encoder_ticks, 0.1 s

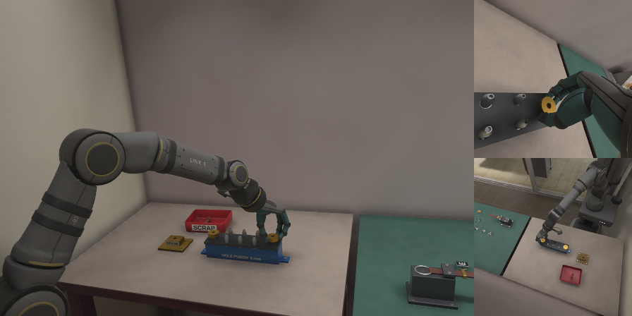R joints 20 28 -4 90 -16 26 28, 558 -230 66, 0 0 -100, 78 -62 0, 23, tips 12 21 104, 20 57 105, 5 56 105. Torso joints 458. Camera -260 -556 534, 86 43 -28, 42 -90 -8
2273,2371,1998,3075,1865,2349,2362,23,12,21,104,20,57,105,5,56,105,458

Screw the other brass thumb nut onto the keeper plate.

2271,2375,1997,3069,1863,2352,2363,8,13,27,103,19,52,105,5,53,104,458
